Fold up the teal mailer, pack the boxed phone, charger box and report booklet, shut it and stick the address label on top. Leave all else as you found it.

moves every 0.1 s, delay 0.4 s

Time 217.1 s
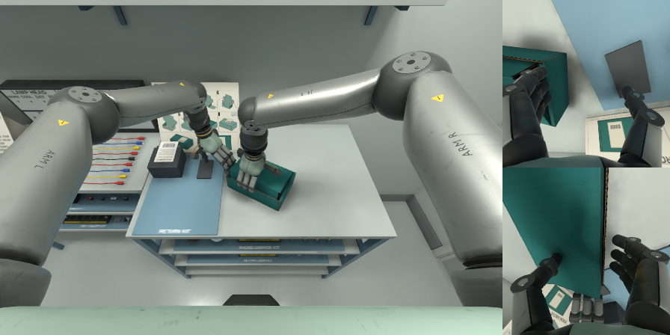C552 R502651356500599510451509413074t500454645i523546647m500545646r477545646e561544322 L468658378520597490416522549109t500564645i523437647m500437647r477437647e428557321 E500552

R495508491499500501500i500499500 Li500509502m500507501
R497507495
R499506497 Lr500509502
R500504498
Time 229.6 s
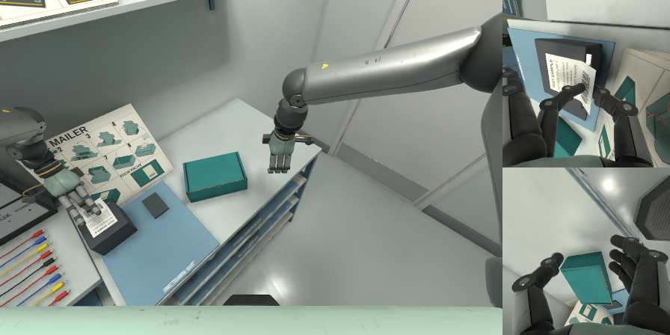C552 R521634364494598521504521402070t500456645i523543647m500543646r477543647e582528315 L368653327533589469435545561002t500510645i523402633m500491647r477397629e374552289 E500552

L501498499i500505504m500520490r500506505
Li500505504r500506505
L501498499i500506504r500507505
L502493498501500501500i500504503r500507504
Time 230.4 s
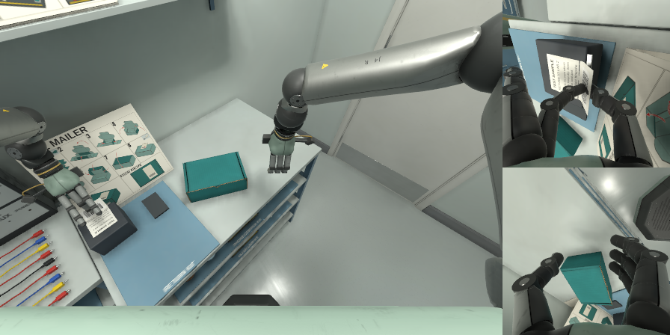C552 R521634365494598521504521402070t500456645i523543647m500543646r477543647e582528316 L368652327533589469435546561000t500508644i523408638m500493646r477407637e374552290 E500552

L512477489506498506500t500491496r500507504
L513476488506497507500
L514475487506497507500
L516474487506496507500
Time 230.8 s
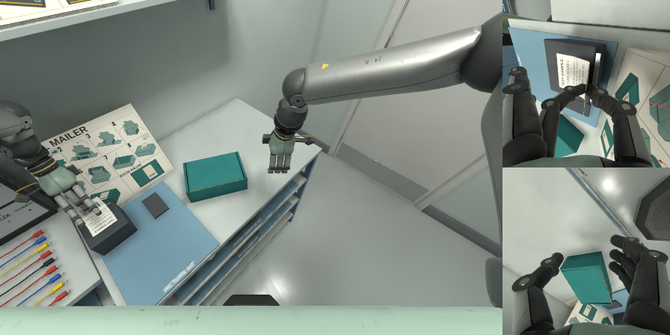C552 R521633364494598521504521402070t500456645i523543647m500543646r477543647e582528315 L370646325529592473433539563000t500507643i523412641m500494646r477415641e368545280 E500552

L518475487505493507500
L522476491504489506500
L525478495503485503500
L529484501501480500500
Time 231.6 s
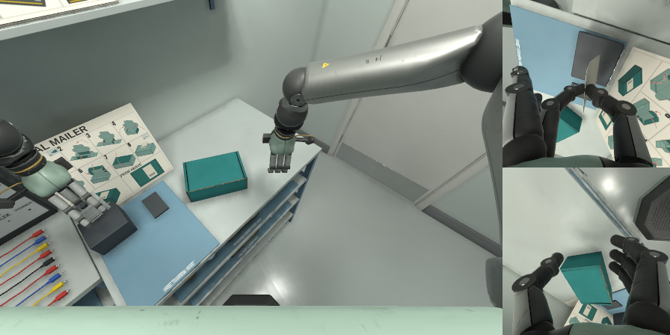C552 R521633365494598521504521402070t500456645i523543647m500543646r477543647e582528316 L384626317514599493416515551000t500507643i523413641m500494646r477422645e357542253 E500552

L535501514500472492500e500506504
L535501514501473492500e499510502
R500499500500499500500 L534502515502473491500e499509500
R492497510502493501500 L532502516504474490500
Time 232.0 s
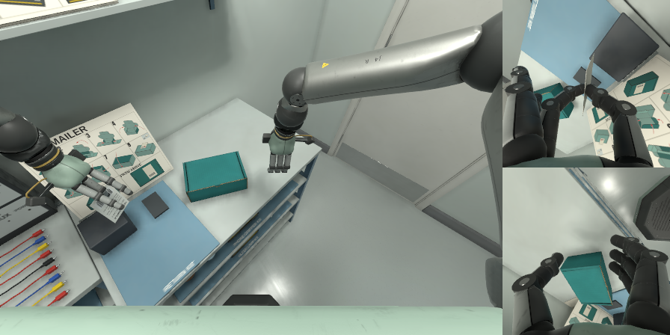C552 R521633365494598520504521402070t500456645i523543647m500543646r477543647e582528315 L398624323523597498404523516000t500507643i523413641m500494646r477422645e358541255 E500552

R484494522504487502500 L532502516506474490500
R480493526505485502500 L532502515507474491500
R479494525505485501500 L532502515507474491500
R480493526505485501500 L533502516508473490500
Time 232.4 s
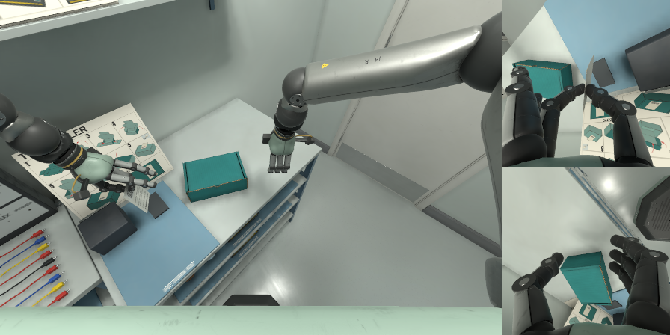C552 R521633365494598520505521402070t500456645i523543647m500543646r477543647e582528316 L413625330533594510409535477000t500507643i523413641m500494646r477422645e358544256 E500552

R480493526504484502500 L533501516509474490500
R481494525504484502500 L532501515510475492500
R481494524505485502500 L532502516511476493500
R480496522505485502500 L532503517514476494500
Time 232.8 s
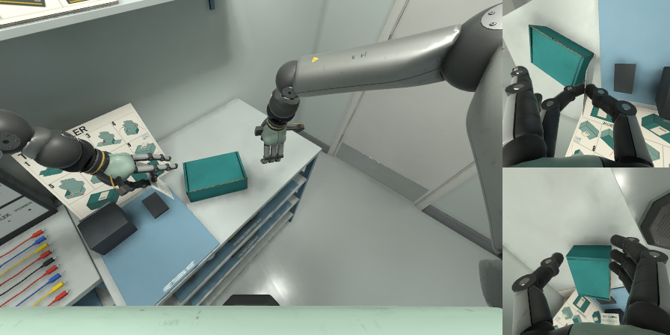C552 R513631376487596525524527407070t500456645i523543647m500543646r477543647e576528317 L427627337538587531430549448000t500507643i523413641m500494646r477422645e357547255 E500552

R480498518505485502500 L531503518515476496500
R478502514505486502500 L531502517515476496500
R479505510504487502500 L530502517515477496500e535518557
R481506506504489501500 L527502515513479498500e539526554
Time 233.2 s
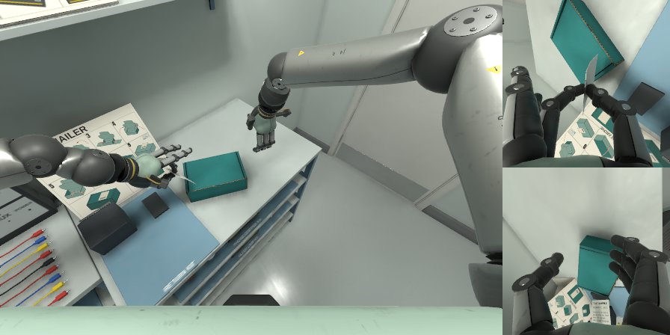C552 R503628387479594526545533417070t500456645i523543647m500543646r477543647e568530319 L441627345532576556460565435000t500507643i523413641m500494646r477422645e359548262 E500552

R484505504503491501500e488514503 L525502514511482499500e538539543
R485504504503491501500 L525500513511484500500e534555526
R484506504503490501500 L527501515512483501500e538564519
R482505505504489502500 L528502517512480502500
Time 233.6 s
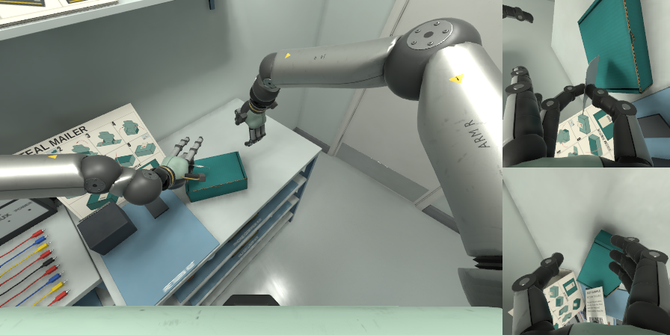C552 R493629394471592527560539431070t500456645i523543647m500543646r477543647e560534320 L454628354513561579488580441000t500507643i523413641m500494646r477422645e370552284 E500552

R486505504503491502500 L525501514510483502500
R492503503502495501500 L519500509507489501500
R497500501501498500500 L509499504504495501500
L503499500
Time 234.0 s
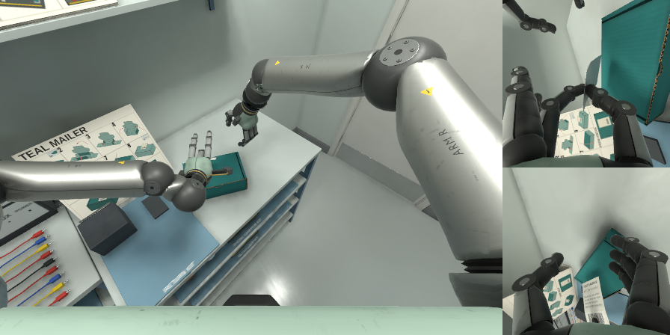C552 R485632397466590526570543442070t500456645i523543647m500543646r477543647e555539321 L464630360491547588504588453000t500507643i523413641m500494646r477422645e385575297 E500552

hold
R500499498 L500499499501500500500
hold
L501499500
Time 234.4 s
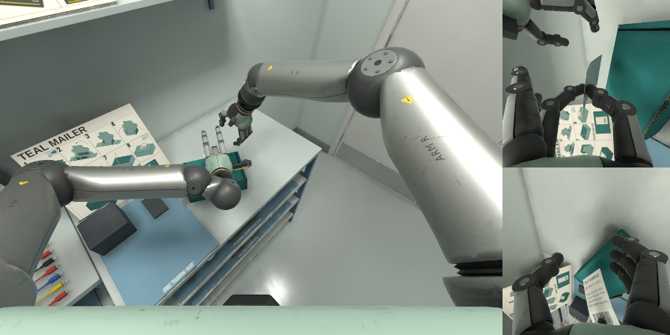C552 R480634398462589525574545450070t500456645i523543647m500543646r477543647e550542320 L471630365474538589511592463000t500507643i523413641m500494646r477422645e400585303 E500552

hold
hold
hold
R502498498
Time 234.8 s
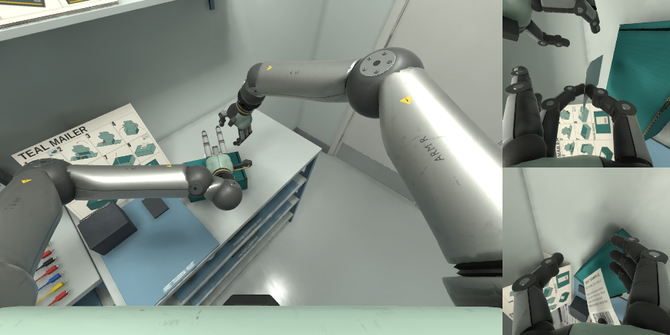C552 R481634398463589525574545450070t500456645i523543647m500543646r477543647e550542321 L471630365474537589511593464000t500507643i523413641m500494646r477422645e401585304 E500552

hold
hold
hold
R497502497501495501500 L501510500
R494505495502489502500e499513501 L502520501
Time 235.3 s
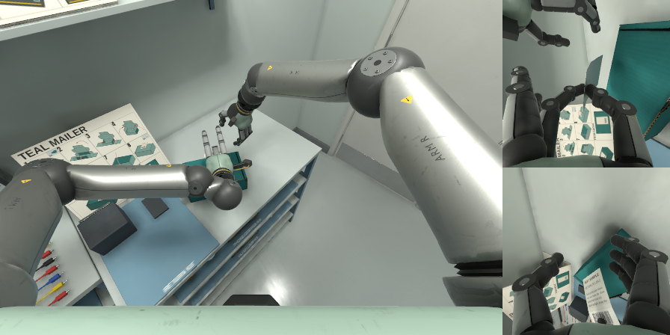C552 R481634398463589525574545450070t500456645i523543647m500543646r477543647e551542321 L471630365474537589511593464000t500507643i523413641m500494646r477422645e401585304 E500552

R494506495502487503500e500515501 L503523500
R495505496502488503500 L504521499
R494505495502488503500 L504518495
R493505494502488503500 L503514492
R494505494502488502500 L502511491
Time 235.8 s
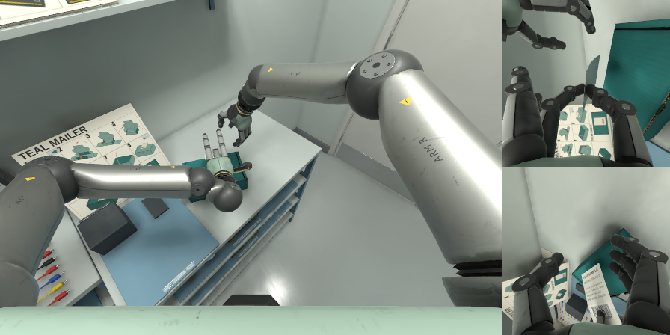C552 R479635398459588523577547457070t500456645i523543647m500543646r477543647e551544321 L471635366474537589511593464000t500507643i523413641m500494646r477422645e403584306 E500552

R494505494502488502500 L503510492t500492497m500519490
R494505494502489502500 L502510493
R493506493502490502500 L502509495
R488507492501493502500 L502507496
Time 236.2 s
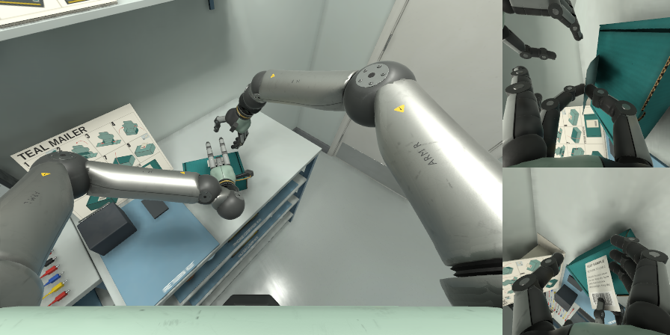C552 R476638396452586517582551473070t500456645i523543647m500543646r477543647e551547321 L472643364474537589510593464000t500507643i523413641m500494646r477422645e407584307 E500552

R484508491 L502504497
R483509491 L500502497
R485509491e487516498 L500500498
R490510493
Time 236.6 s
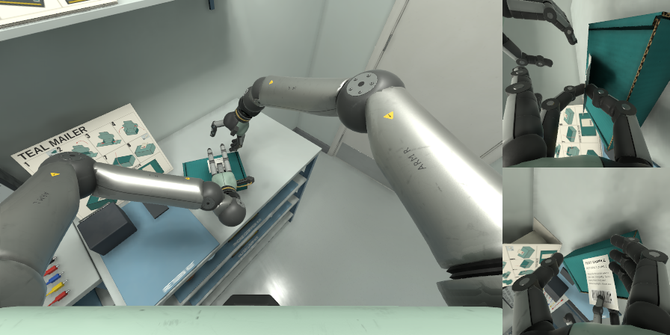C552 R473641394447584511584554488070t500456645i523543647m500543646r477543647e549551321 L473648362474537589511593464000t500507644i523413641m500495646r477422645e409585308 E500552

R496510496
R500508497
R500505498
hold
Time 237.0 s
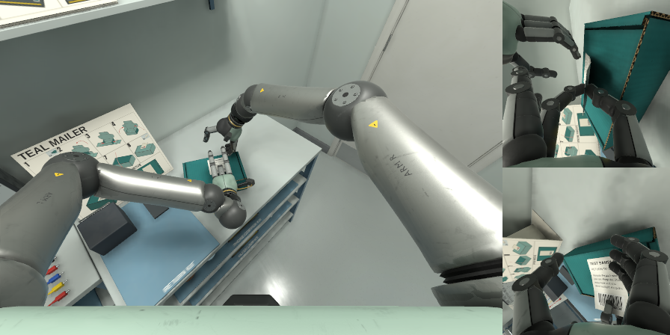C552 R466645391446584510583555491070t500456645i523543647m500543646r477543647e544555320 L473650361474537589511593464000t500507644i523413641m500495646r477422645e410585308 E500552

hold
Rr500503501
hold
Rm500501501r500504501 Lt500493497m500514493
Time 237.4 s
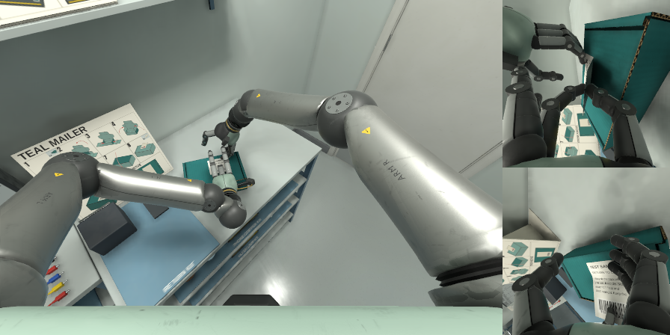C552 R464648390446584510583554490069t500456645i523543647m500543646r477541646e542559320 L473650361474537589511593464000t500507644i523413641m500495646r477422645e410585308 E500552

Lt500498499i500499500m500505498
Rm500502501r500505501 L501498498t500501500m500499500
L501497498
Rr500505500 Lt500501500m500499500
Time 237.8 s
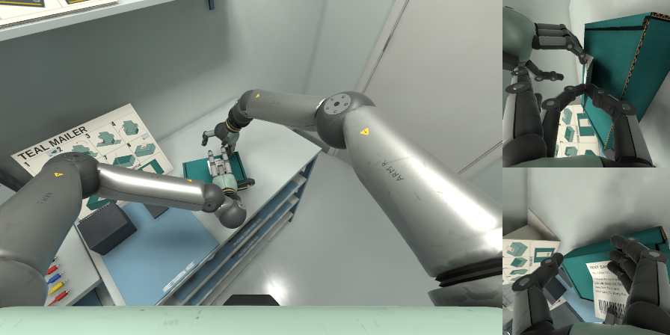C552 R464649390447584510584554490069t500456645i523543647m500542646r477541646e542559320 L473650361474537589511593464000t500507644i523413641m500495646r477422645e410585309 E500552

Rm500502500r500506500 L500498498t500501500i500501501m500499500
L501497497t500503500i500500501m500497500
L503497490t500507500i500495497m500492500r500492496
L504498482t500510500i500492494m500491500r500486492
